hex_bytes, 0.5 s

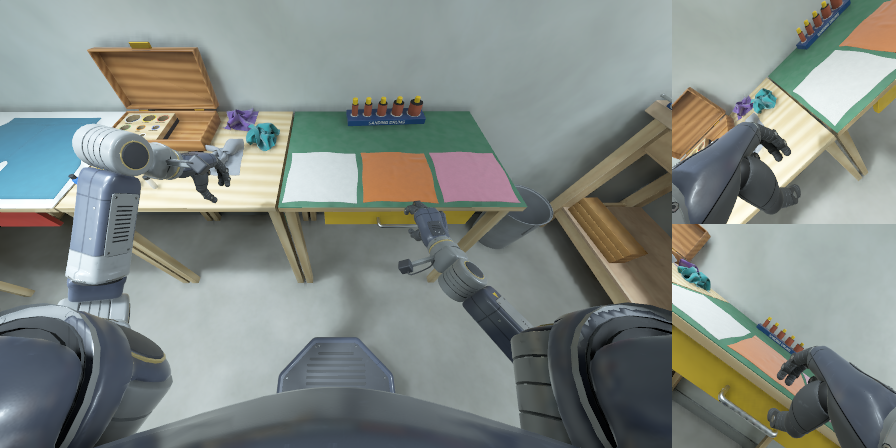R 219 540 371, -6 80 59, -8 -59 80, 40, tips 15 19 124, 24 74 125, 6 74 126, -10 40 66, -21 39 60. L -301 428 392, 0 100 0, -17 0 -99, 40, tips 15 -19 124, 24 -74 126, 6 -74 125, -10 -40 66, -21 -39 60. Base. Head 0 56. Camera 1400, 0 83 56, 100 0 0

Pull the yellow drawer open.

7EE6F29A1547789860958800800800800800800800800800800800800800800800800800800800800800932800800800800800800800800800800800800800800800800800800800800
